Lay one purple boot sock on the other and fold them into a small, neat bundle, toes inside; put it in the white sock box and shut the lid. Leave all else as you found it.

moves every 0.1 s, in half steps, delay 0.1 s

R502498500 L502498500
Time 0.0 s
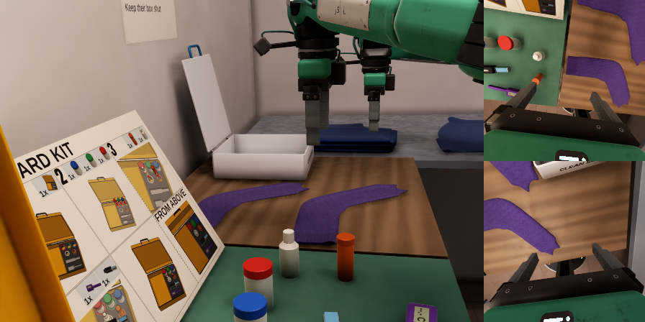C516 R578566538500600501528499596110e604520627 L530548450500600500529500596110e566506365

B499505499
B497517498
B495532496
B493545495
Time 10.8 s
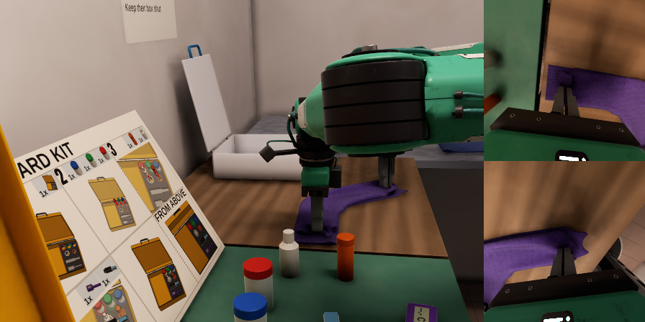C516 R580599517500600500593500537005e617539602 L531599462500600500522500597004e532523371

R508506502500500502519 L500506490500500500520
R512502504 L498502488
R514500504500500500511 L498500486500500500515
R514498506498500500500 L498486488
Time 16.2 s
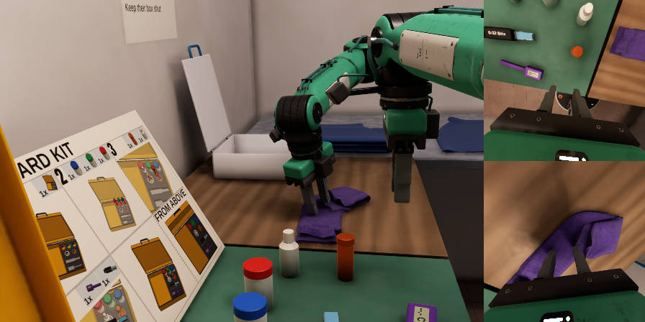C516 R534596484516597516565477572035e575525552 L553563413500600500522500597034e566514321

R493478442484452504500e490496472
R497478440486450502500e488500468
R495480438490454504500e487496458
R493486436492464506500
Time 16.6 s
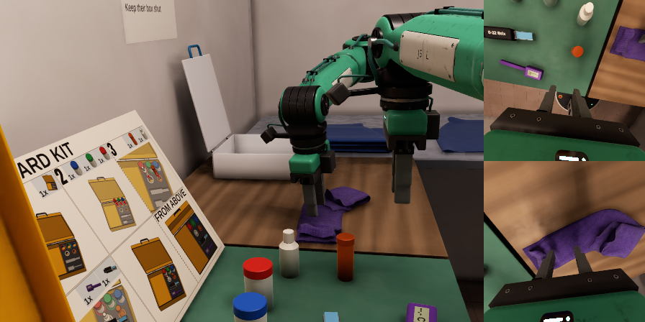C516 R532591471509599509536488593039e573524545 L553563413500600500522500597034e566513321

R493496436494478508500
R491500442494488510503
R495502460
R498500478498500504500
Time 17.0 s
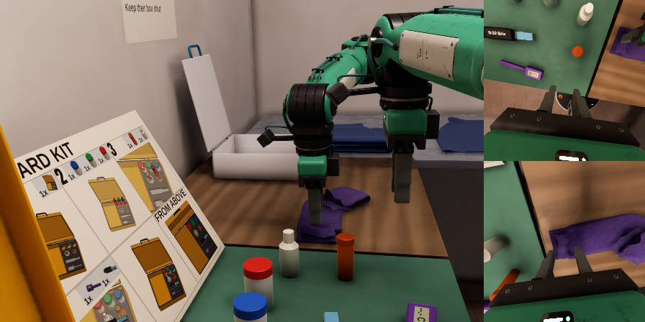C516 R530591458503600506521494598042e571525537 L553563413500600500522500597034e566514321

R500500490
hold
R502498502
hold
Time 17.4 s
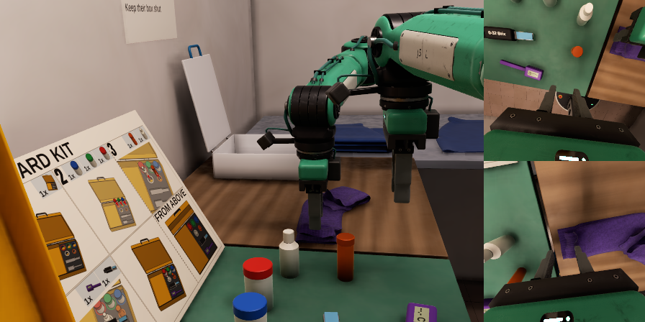C516 R529591456502600505522494597042e570525536 L553563413500600500522500597034e566514321

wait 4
R504498504 L504498504
hold
hold
hold
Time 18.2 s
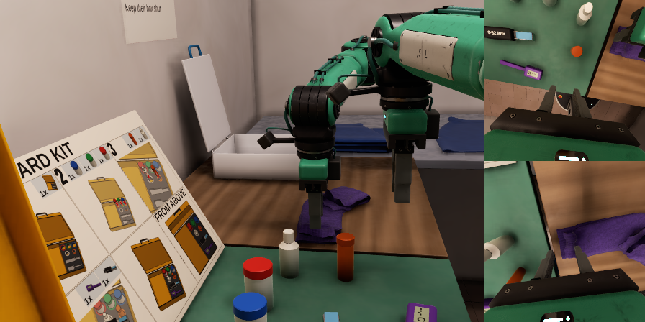C516 R530591456502600505522494597042e570525536 L554563413500600500522500597034e565514321

R502500500 L502498500
R504512504
R506524508500502502500
R506532510
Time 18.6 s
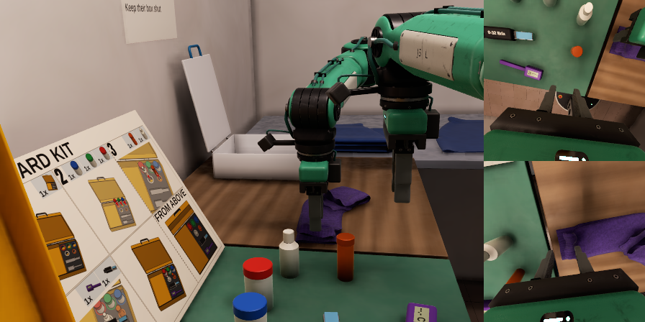C516 R530595457501600505523495597042e571527537 L553563413500600500522500597034e566514321

R506532508500502500500
R504526504500502500500
R502520502
R504514502
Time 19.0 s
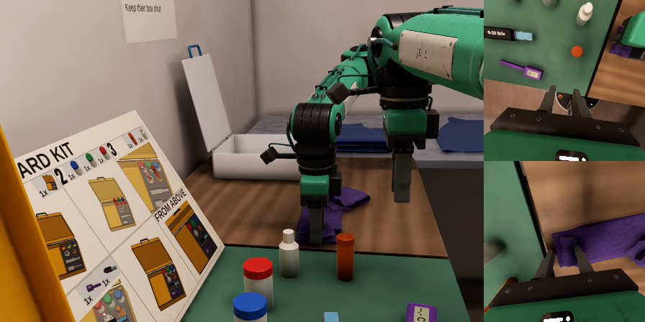C516 R530600458501600505523494597042e571530538 L553563413500600500522500597034e566514321

R504508502500500500490
R504504506
R506504510502500500489
R506504514504500500500
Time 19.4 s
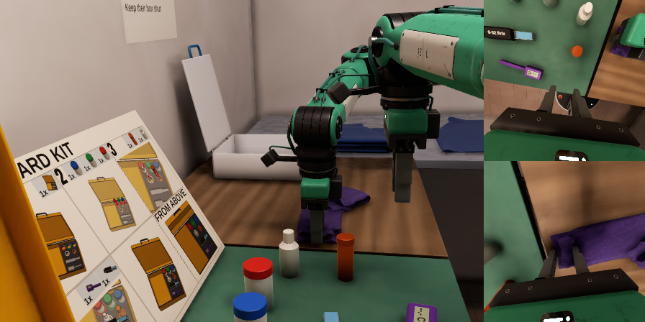C516 R531600459501600507524493597022e571530538 L554563413500600500522500597034e566514321

R506504512504500498490
R506504514506500498490
R506504514508500498494
R506504514508500498494
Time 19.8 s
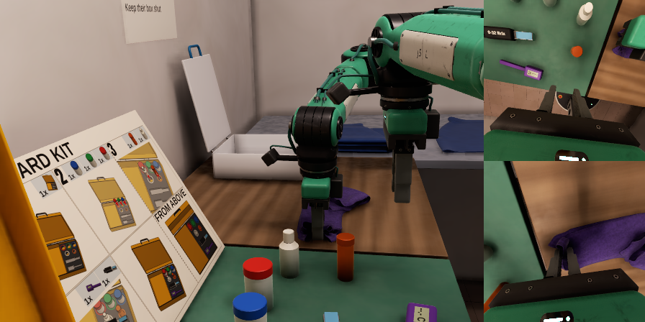C516 R531600461502599512523488596007e571529538 L553563413500600500522500597034e566514321

R504504510504500498500
R504502508502500498500
hold
hold
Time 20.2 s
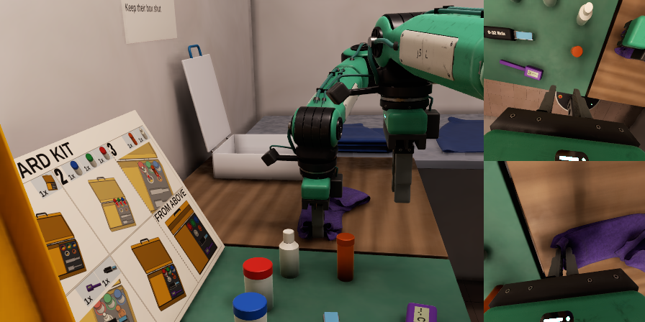C516 R531600462503599513523486596007e571529538 L553563413500600500522500597034e565514321

hold
R504490508496502502500
R506478516492506502500
R510456530488512506500
R511434540482516508500
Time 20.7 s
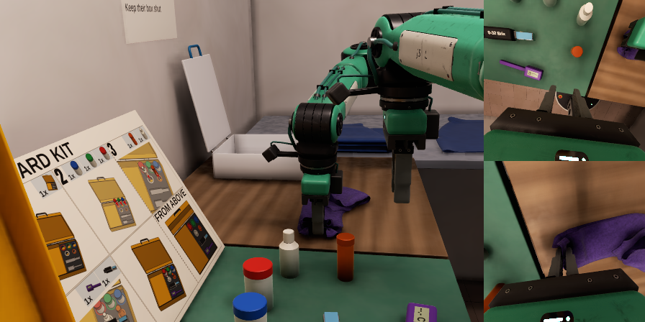C516 R532597465502600510526490596007e573527545 L553563413500600500522500597034e565514321

R513424554478518510500
R517426564478522510500e545476603
R519440574480524510500e551482601
R523452580482526510500e560488603
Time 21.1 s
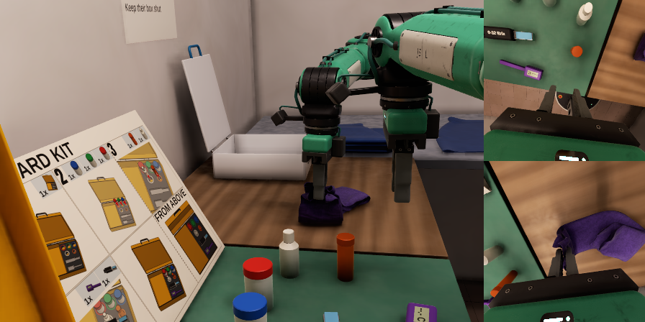C516 R535581479493599492543510590007e582522566 L553563413500600500522500597034e566514321

R533474580482526510500
R541496579480526512500
R545518571478524512500
R551540563478522512500
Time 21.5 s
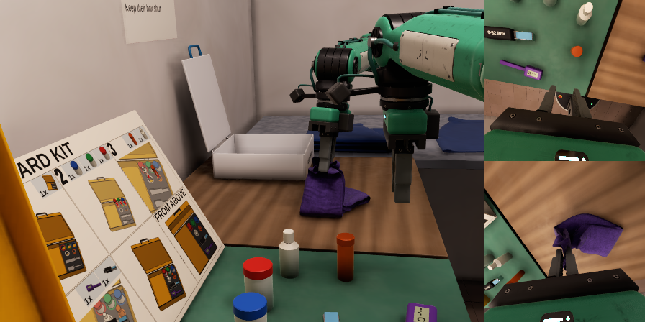C516 R543579495482596480557527577007e599526588 L553563413500600500522500597034e566514321

R545550553478516514500
R537554541480510516505
R530550530484506512500e569536543
R524542524490502508503e554524531
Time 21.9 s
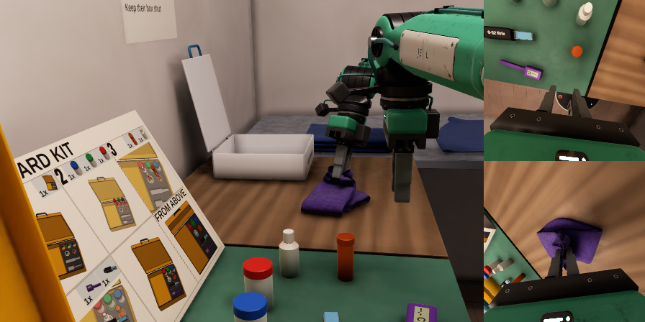C516 R551590505471590467560544567012e617536602 L554563413500600500522500597034e566514321

R520526520498500502500
R518514516506500494507
R520504520514500486500
R528502526522500480500
